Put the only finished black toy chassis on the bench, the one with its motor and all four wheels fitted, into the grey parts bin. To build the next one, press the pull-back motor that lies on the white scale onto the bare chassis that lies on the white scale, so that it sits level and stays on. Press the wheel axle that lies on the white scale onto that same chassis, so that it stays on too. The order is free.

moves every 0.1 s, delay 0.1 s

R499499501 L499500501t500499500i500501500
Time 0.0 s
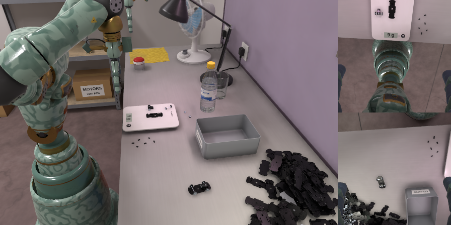C534 R468572392500600500488500599083t500451596i500549597e421555358 L468560463500600500512500401083t500550596i500451597e427533509

L501505502500503500500t500490500i500512500
L506514505500507500500t500488500
L511526508500512500500t500489500i500511500
L516536510500517500500t500492499i500510499
L519541511500520500500t500494500i500511500
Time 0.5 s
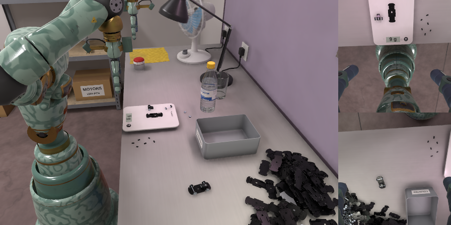C534 R468572392500600501488499599083t500451596i500549597e421555358 L473571466500600500495500400061t500536597i500464597e432538513

L520543511500521499500t500495500i500510500
L520544511499521499500t500495500i500505500e517522508
R498499501 L519544512499521500500t500494500i500503500
L519544512500521500500t500499500i500508499
L520544511500521500500t500486498i500528491
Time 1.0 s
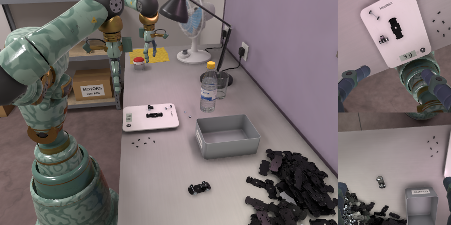C534 R468572392500600501488499599083t500451596i500549597e421555358 L484595472500600500457500410043t500529597i500474597e441550518

L521544511500521499500t500499500i500499500
L520544512500521499500t500499500i500493501
L519542511500520500500
L518539510500519500500e512525495
L515532509500515500500
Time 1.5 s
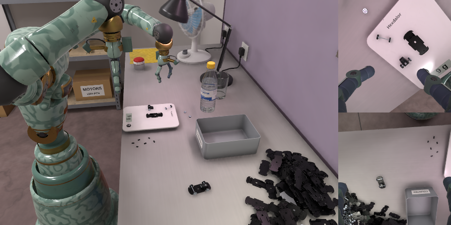C534 R468572392500600501488499599083t500450596i500549597e421555358 L496618477500600500427500432040t500526596i500475597e448565518

L510523507500511499500
L505513504500507499500
hold
hold
hold
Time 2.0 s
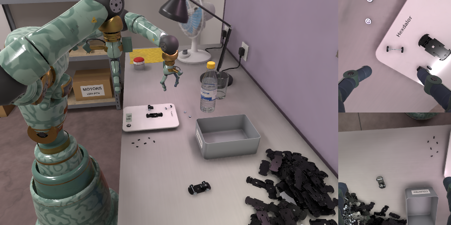C534 R468572392500600501488499599083t500451596i500549597e421555358 L499625479500600500420500441040t500526596i500474597e450569517

hold
hold
L497498501
hold
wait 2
R499502501e509512499 L499503501e502511501
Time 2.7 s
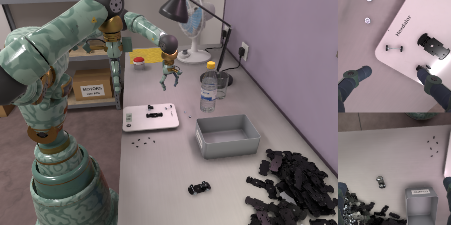C534 R468572392500600501488499599083t500451596i500549597e421555358 L498625479500600500420500440040t500526596i500474597e450569518

R499510501e514524498 L499511501e504527505
R500518501e510526499 L499519501500500501500e505538507
R499521501e504523500 L499521501e505541506
R498519501e502521500 L499519501e505540506
R497514501e502516501 L498513501e504533505
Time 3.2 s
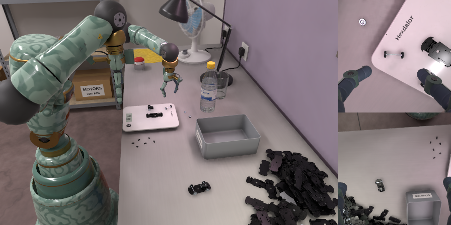C534 R468581392500600501488499599083t500450596i500549597e424567357 L499634479499600500420500441040t500526596i500474597e452587521

Le502521502
hold
L499498501
hold
hold
L497508503
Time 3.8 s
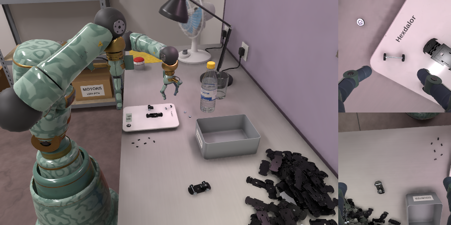C534 R468583392500600501488499599083t500450596i500549597e424569357 L498635479500600500420500441041t500526596i500474597e452592522

L495517505499500499500
L495521506
L495521506
L496518504
L497514502
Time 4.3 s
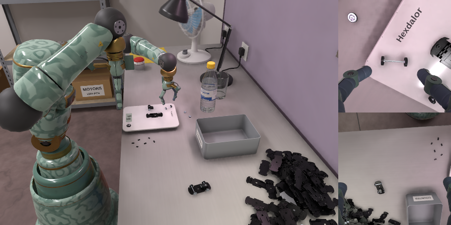C534 R468583392500600501488499599083t500450596i500549597e424569357 L497645481500600500420500441040t500526596i500474597e451597525

L498511501
L499510501
hold
hold
hold
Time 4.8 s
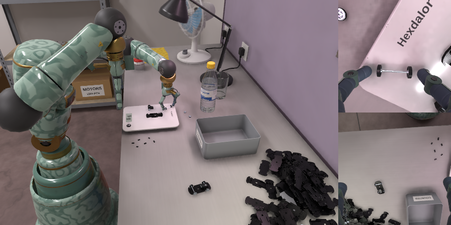C534 R468583392500600501488499599083t500450596i500549597e424569357 L497650481500600499420500441041t500526596i500474597e451599525

Lt500495500i500505500
hold
Lt500495500i500505500
Lt500495500i500505500
Lt500495500i500505500
Lt500495500i500505500
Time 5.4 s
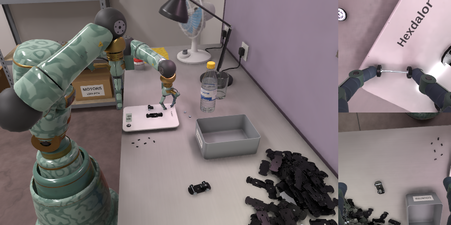C534 R468583392500600501488499599083t500450596i500549597e424569357 L497649481500600499420500441029t500520597i500480597e451599525

Lt500488496i500518494
Lt500476489i500534481
Lt500469479i500542466
Lt500470480i500541467
Lt500469480i500541467
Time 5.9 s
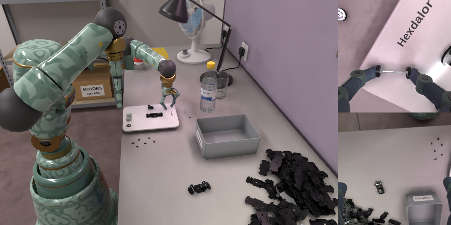C534 R468583392500600501488499599083t500450596i500549597e424569357 L497649481500600499420500441024t500516596i500481596e451599525

Lt500470481i500542466
Li500542467
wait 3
L498496500500499500500
L498488499
L497485498500495500500
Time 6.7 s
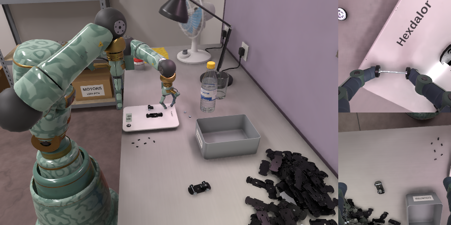C534 R468583392500600501488499599083t500450596i500549597e424569357 L496647481500600500420500440024t500516595i500481596e451598525

L496490496500488500500
L494496494500482500500
L493498493500479500500
L492499492500478500500
L492499491500477500500
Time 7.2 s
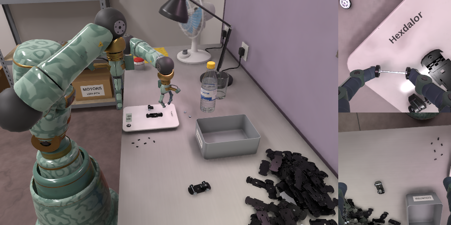C534 R468583392500600501488499599083t500450596i500549597e424569357 L494645477500600500443500418024t500516595i500481596e451597525

L492499491500477500500
L492499492500477500500
L492500492500477500500
L492500491500477500500
L492499491500478500500
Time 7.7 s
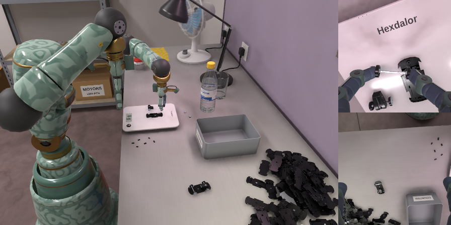C534 R468583392500600501488499599083t500450596i500549597e424569357 L490645472500600500482500402024t500516595i500481596e452597523

L492499492500479500500
L493500493500481500500
L495501495500485500500
L497504498500491500500
L497507499
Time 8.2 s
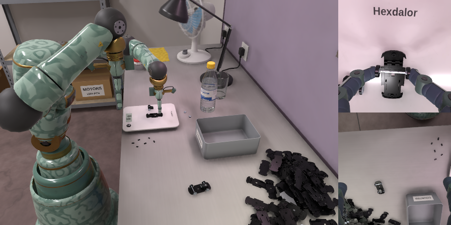C534 R468583392500600501488499599083t500450596i500549597e424569357 L487645469500600500511500401024t500516595i500481596e453597521

L498507500
hold
hold
hold
L499501501500499499500
L499502502499499499500
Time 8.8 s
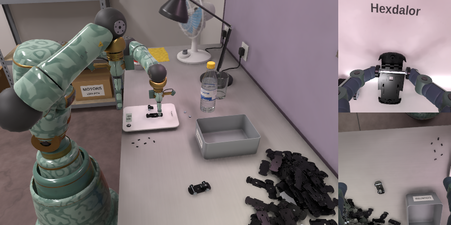C534 R468583392500600501488499599083t500450596i500549597e424569357 L487648469500600500513500401024t500516595i500481596e453598521

L498503502
L498502501
L499501501
Lt500471482
hold
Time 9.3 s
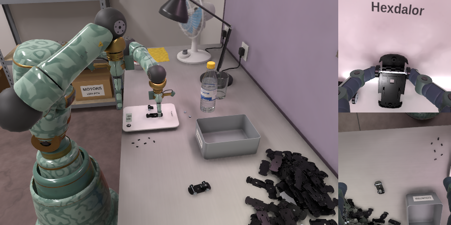C534 R468583392500600501488499599083t500450596i500549597e424569357 L487649469500600500514499401024t500516595i500481596e452599522

hold
L499501500
L499502500
L499503501501500500500
L499504501
L499503501500500501500
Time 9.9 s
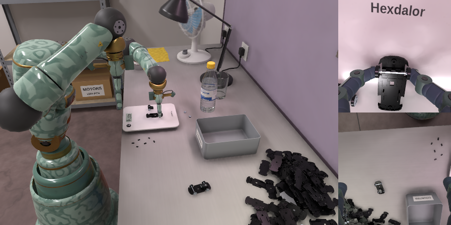C534 R468583392500600501488499599083t500450596i500549597e424569357 L487650469501600500514500401024t500516595i500481596e453599521

R499499501
hold
hold
L499496500
L499490501
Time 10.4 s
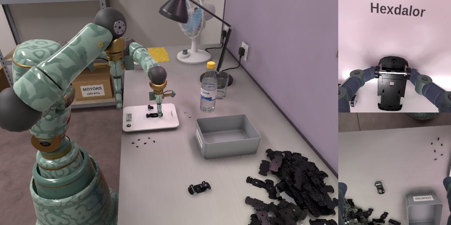C534 R468583392500600501488499599083t500450596i500549597e424569357 L487650469500600500514500401024t500516595i500481596e453599521

L499486502
L499486506499500499500
L502490516497500499500
L505495527495500499500
L506498534493500499500
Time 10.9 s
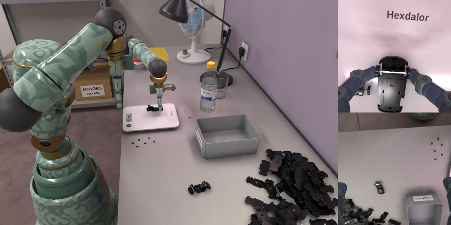C534 R468583392500600501488499599083t500450596i500549597e424569357 L488644473501600497514497401024t500516595i500481596e451597525

L506499536493500499500
L506500532494500499500
L505501527495500500500
L503504517497500500500
L501507507
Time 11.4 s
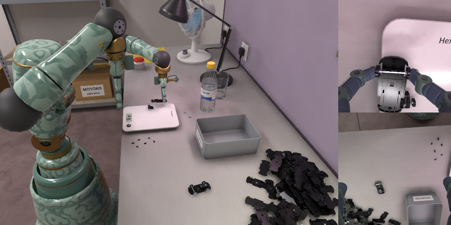C534 R468583392500600501488499599083t500450596i500549597e424569357 L492645490501599486514486402024t500516595i500481596e444599538

L499508502
L499508501
L499505500
hold
hold
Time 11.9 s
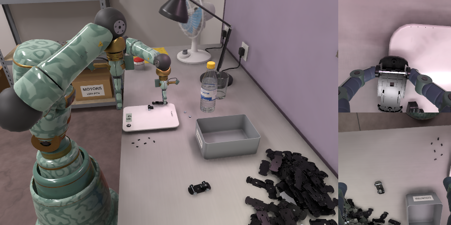C534 R468583392500600501488499599083t500450596i500549597e424569357 L492649490502599486514486402024t500516595i500481596e444601538

hold
L498501501499501500500
L498503501
L499503500499500499500t500471483i500541466
L499503500
L499503500
